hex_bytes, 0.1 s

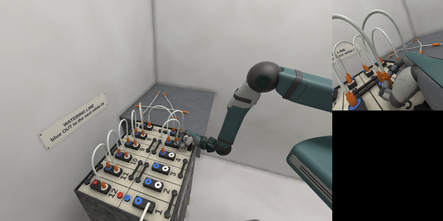R 41 580 605, -93 36 -11, -17 -15 97, 1, tips 18 35 106, 19 57 109, 6 45 63. Base. Camera 1479, 0 54 84, 100 1 0

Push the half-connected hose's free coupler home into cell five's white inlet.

7E47FA80A800800800FFF800800800800800800800800800800800800
